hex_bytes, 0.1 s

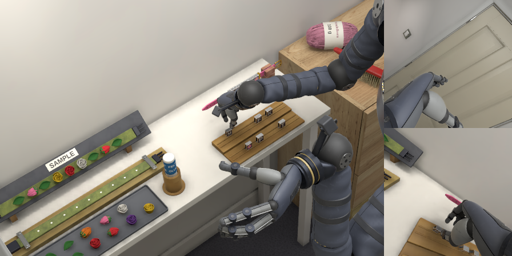R -16 1420 1352, 0 100 1, -51 -1 86, 8, tips 15 31 124, 15 63 126, 7 44 71, -10 41 64, -22 40 58. L -21 876 664, -100 -8 3, 3 -6 100, 96, tips 15 12 123, 21 -106 124, 4 -106 125, -13 -107 122, -28 -104 102. Base. Camera 1486, -7 73 68, 100 9 0

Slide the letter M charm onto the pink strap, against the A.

8037FA80C800800800E9F8008008008008008008008008008008008008008008007FC8057FC800800800000800800800800800800800800800800800800800800800800800800
